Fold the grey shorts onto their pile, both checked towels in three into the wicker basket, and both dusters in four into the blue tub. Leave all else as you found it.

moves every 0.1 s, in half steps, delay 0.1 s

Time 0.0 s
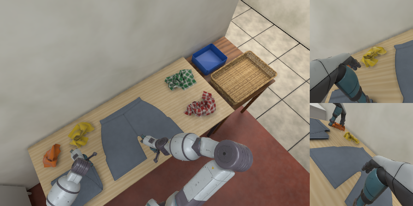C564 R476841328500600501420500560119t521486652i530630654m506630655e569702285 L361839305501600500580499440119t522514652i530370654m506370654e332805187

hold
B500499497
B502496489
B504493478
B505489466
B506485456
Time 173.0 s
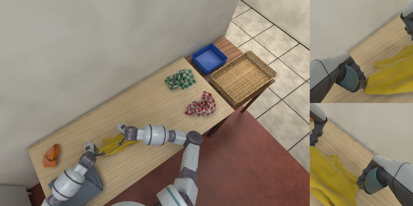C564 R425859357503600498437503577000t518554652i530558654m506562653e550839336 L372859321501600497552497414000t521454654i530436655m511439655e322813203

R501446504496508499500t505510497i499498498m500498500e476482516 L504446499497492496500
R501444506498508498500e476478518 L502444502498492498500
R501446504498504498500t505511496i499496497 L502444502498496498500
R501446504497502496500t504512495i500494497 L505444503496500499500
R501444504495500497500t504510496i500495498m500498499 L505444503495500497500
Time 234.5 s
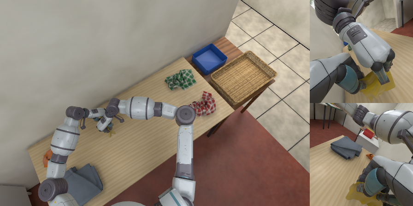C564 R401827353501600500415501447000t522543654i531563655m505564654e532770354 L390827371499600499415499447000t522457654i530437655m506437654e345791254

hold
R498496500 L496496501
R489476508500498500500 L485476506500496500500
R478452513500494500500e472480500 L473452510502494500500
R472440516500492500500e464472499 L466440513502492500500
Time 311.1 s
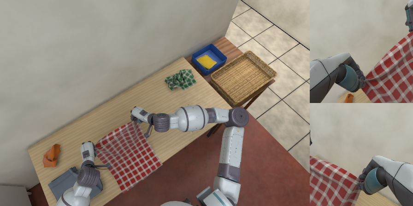C564 R453783358464593510435468569000t521551653i531564655m506559653e603767351 L393787310485595528543532415000t521452654i529434655m509441654e365778172

R466554546 L468552543
R466554546504500499500 L468554543502500502500
R466558546 L468556545502500502500
R466554546504502499500 L466552546504500501500
R468554545 L466554544
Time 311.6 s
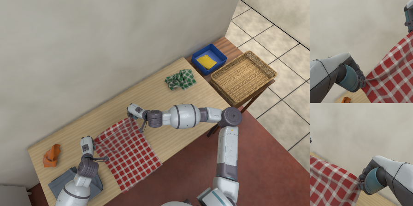C564 R445798370465593512435467569000t521551653i531564655m506559653e597773353 L384801322484594529543533416000t521452654i529434655m509441654e366784177

R466554544504502499500e471520506 L468552543e501520522
R467554548e473518506 L468552543e502518526
R466554546504502497500 L468550543e502520526
R468554545 L470552543e505524530
R466554544 L468554543e504522528
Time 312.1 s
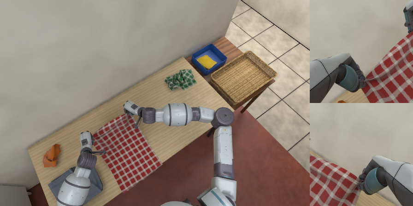C564 R436813382467593515436467569000t521551653i531564655m506559653e588779354 L376816334484594530543534416000t521452654i529434655m509441654e366790184

R468554545504502499500 L468554543
R468558545504502497500 L468554543
R466554546 L470552543
R468558543504500497500e462524500 L470556541
R468558543e462520500 L470554543
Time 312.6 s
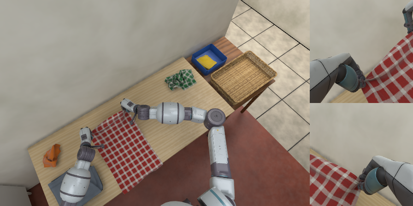C564 R427827394469594516436467569000t521551653i531564655m506559653e578786355 L368830345485594530543534416000t521452654i529434655m509441654e368797193

R468556541504502499500e459522498 L470554541
R470560541e457526498 L470556541
R468558543504502497500 L470554541
R468560543504502497500 L472560541e513524534
R468556541504502499500 L470554541e514518536
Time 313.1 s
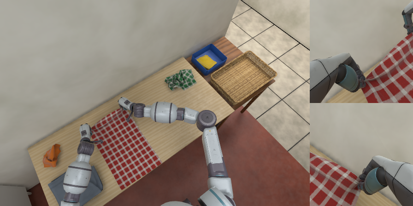C564 R419843406472594519435467569000t521551653i531564655m506559653e567792355 L360845357485594530543533416000t521452654i529434655m509441654e371803202

R470558541504502499500 L470554539e514518540
R473558536504502497500 L473554536
R475552536504502497500 L473548534
R477544532506502497500 L477542532
R478540528506502497500 L478536530
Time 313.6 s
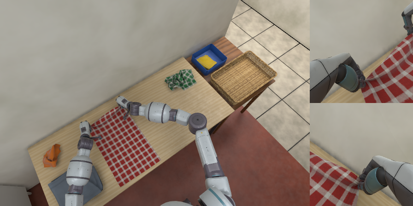C564 R412858417474594522436466569000t521551653i531564655m506559653e554799353 L353859367485594530543533416000t521452654i529434655m509441654e375808212

R481536523504502497500 L482532525
R485532521504502497500 L485528522
R488524516 L489522518
R492520511 L492516513
R495510507 L495510507
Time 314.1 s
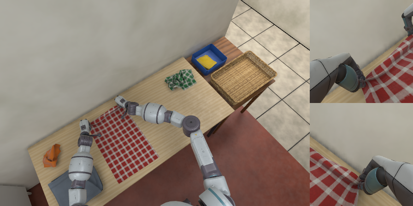C564 R408866422477594524436466569000t521551653i531564656m506559653e545803350 L349867373485594530543534416000t521452654i529434655m509441654e379812220

hold
hold
R500500500 L500498500
Re498492500
hold
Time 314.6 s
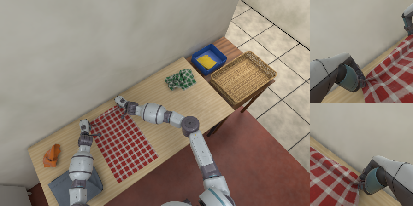C564 R408867423476594525436466569000t521551653i531564656m506559653e543804350 L348868373484594530543534416000t521452654i529434655m509441654e379812221

hold
hold
R500500502500500498500t505534484i497473487 L498498502i500525488m498510494
R499498504t503520491i498487494m501502498 L497496505t503478490i500510495m497500497
R497496505498500498500t501490499i499512500m500518501 L497496505498500498500t500507498i501488499m496479501
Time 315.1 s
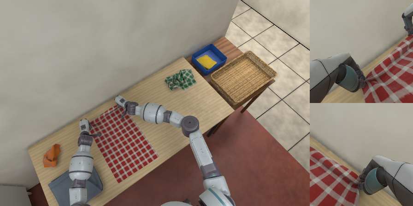C564 R408867423477594525435466569000t521551653i531565656m506559653e543803350 L348867374484594530543534416000t522452654i529433655m510440654e379812221

R497496505t501470501i499531500m500532503 L497496505t500528500i501471500m499468502
R497496505498500498500t501464502i499532499m500535502 L495494505498500498500t500534502i501475500m499470502
R497496505t500475501m500522500 L495496505t500524501i500480500m499483500
R494494503500500498500t500491500i500507499m500509499 L495494505498500500500t500509500i500492499m499490499
R496496503500500498500 L497496505498500500500i500497500
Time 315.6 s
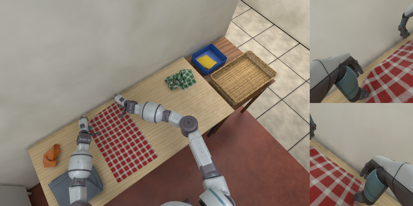C564 R407866424478595523435468569060t521518654i529598655m506598655e541802349 L347866375486595528543532416057t521482653i530404655m506406655e380810224

hold
L498500500
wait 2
R496484503497502496500 L499486504498498498500e499484508
R495470505495504495500 L495474509493498497500e501472518
R495460505493506493500 L497462509491498495500e502464524
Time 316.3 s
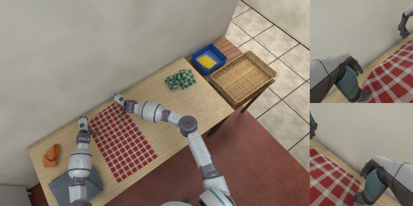C564 R406865425480595522435470570061t521518654i530598655m506598654e539800349 L346865376486595527544531415060t521483653i530402655m506402654e380809225

R500466500491506491500 L501464504489498494500e503470520
R506468489491506491500 L506466497489496494500
R518482473491506491500 L514478484489496494500
R528488459491506491500 L524486472489494494500
R535490448491506491500e540480512 L532488461489494494500
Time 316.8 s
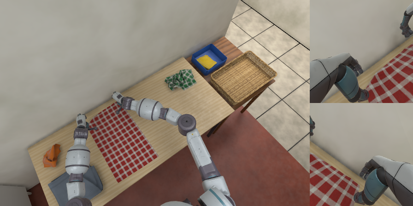C564 R408857422487598516437480575061t521518654i530598655m506599654e537794350 L348857375490598518547520414060t521482653i530402655m506402654e380802229

R538494444491506491500e542480512 L536490458489496494500
R536496444489506492500e538484510 L534494458489496494500
R535502448489506494500e534490509 L532504459489496494500
R533506452491506493500 L530510461489498494500
R533512452491506493500 L529514463491498493500
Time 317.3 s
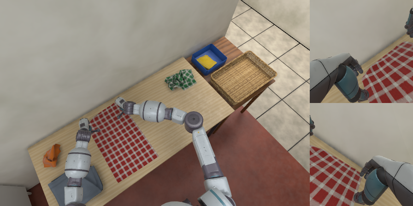C564 R417855408494600508441490580061t521518654i530598655m506599654e548790353 L356855364495600508552510415060t521482653i530402655m506402654e376799222

R533518452491504493500 L531520463491498493500
R530520455491504493500 L527522466491496495500
R526522460493506495500e519500503 L524524470491496495500e494500487
R523530466493504495500 L520530475
R518534475495502497500 L513532480495500497500
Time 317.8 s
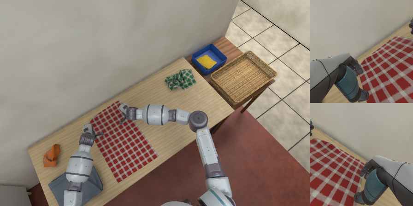C564 R425860396499600501445498583061t521518654i530598655m506599654e555791354 L364860354499600501554501416060t521482653i530402655m506402654e374800216

R511532482 L510530486
R508530489 L507528491
R505518495 L503516495
hold
hold
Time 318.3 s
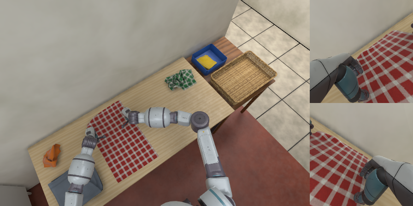C564 R429867391501600500445501584061t521518654i530598655m506599654e557794354 L366867350500600499554499416060t521482653i530402655m506402654e374803214

hold
R496506501 L500506502
R494510503 L500512502
R492514503 L498516502
R492514503 L498514502
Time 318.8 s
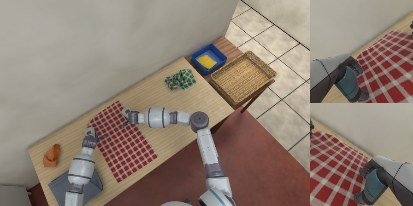C564 R428868391501600499445501584061t521518654i530598655m506599654e556795354 L367868351500600499554499416060t521482653i530402655m506402654e374804214

R492514501 L500514502
R494512501 L500512502
R496510501 L498508500
L498504500
Rt500501499
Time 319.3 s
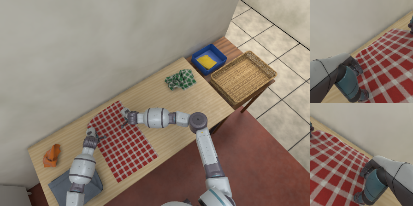C564 R427870392500600500445500584060t521517654i530598655m506598654e555796353 L367871351500600499554499416060t521482653i530402655m506402654e375805215

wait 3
Rm500501501
R500510500498500498500 L498504500
hold
Ri501501500
Rm501501501 Li500499500m500500501
Li499499499
Ri500501500
Rm500502501 L498506502
L498510502i501500501
Ri500501500 L498510500
R500510500 Lm499499500
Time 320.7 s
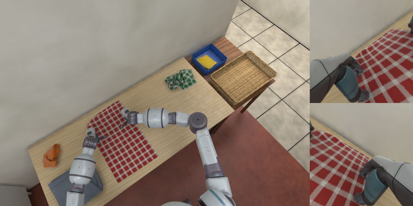C564 R426870392500600500445500584059t521518653i530598654m506598654e554796353 L366871351500600499554500416061t521483653i530401655m506403655e375805215

L498510500t500499500i500501500
Rm500502501
hold
Rt500503500i500497500m500497500 Lt500496500i500504500m500503501
Rt500505500i500495500m500495500 Lt500495500i500506500m501505500
Lt500495500
Rt500504500i500495500m500495500 Lt500495500i500506500m500505500
Rt500503500i500495500m500496500 Li500506500m500505500
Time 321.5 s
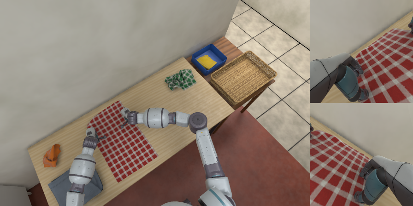C564 R426870392500600500445500584052t522522653i530595654m506594654e554796353 L366871351500600499554499416054t522480654i530405655m506407654e375806215

Rt500503500i500495500m500496500 Lt500495499i500506499m500505500
Rt500503500i500495500m500496500 Lt500495499i500507499m500505500
Rt500503500i500495500m500496500 Lt500495500i500506500m500505500
Rt500503500i500495500m500496500 Li500504500m500504500
Rt500503500i500495500m500496500 Lt500496500i500505500m500504500
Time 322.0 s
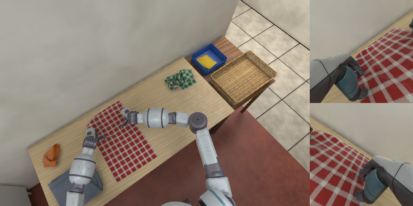C564 R426870392500600500445500584042t522526653i530589655m506588654e554796353 L366871351500600499554499416041t522475653i530413655m506414654e375806215

Rt500503500i500495500m500496500 Lt500495500i500506500m500504500
Rt499503500i500495500m500496500 Lt500495500i500505500m500504500
Rt499503500i500495500m500496500 Lt500495500i500506500m500504500
Rt500504500i500495500m500496500 Lt500495500i500507500m500504500
Rt500504500i500495500m500496500 Lt500494500i500506500m500504501
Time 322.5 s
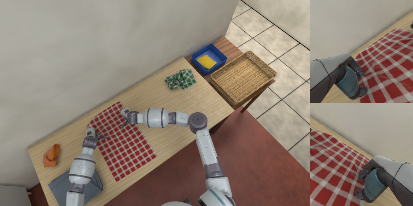C564 R426870392500600500445500584032t521530653i530583655m506582654e554796353 L366871351500600499554499416030t521470653i530419655m506421654e375806215

Rt500504500i500495500m500496500 Lt500494500i500507499m500504500
Rt500504500i500495500m500496500 Lt500494500i500508499m500505500
Rt500504500i500495500m500496500 Lt500494500i500507500m500506500
Rt500504500i500494500m500496500 Lt500494500i500505500m500505500
Rt500504500i500494500m500496501 Lt500493500i500506500m500505500
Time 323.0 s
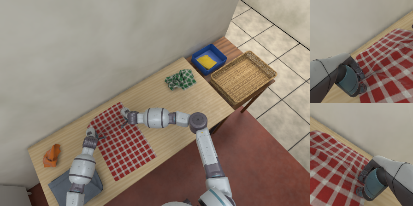C564 R426870392500600500445500584019t522536653i530576655m506575654e554796353 L366871351500600499554499416015t522463654i530428655m506428655e375805215

Rt500504500i500494500m500496501 Lt500493500i500506500m500505500
Rt500504500i500494500m500495500 Lt500492499i500506500m500505500
Rt500504500i500494500m500494500 Lt500492499i500506499m500506500
Rt500505500i500493500m500495500 Lt500492499m500506500
Rt500505500i500493499m500495500 Lt501490497i499507497m500503498
